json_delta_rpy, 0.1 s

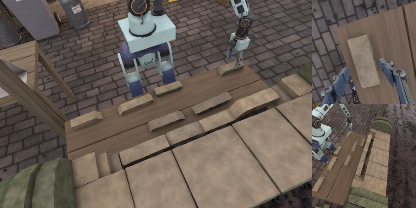R 228 501 76, 0 1 -100, 100 -3 0, 78. Base. Camera 918 -203 919, -57 13 -81, 36 93 -10

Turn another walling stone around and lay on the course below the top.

{"arm": {"position": {"x": -0.1, "y": 0.0, "z": -4.1}}}
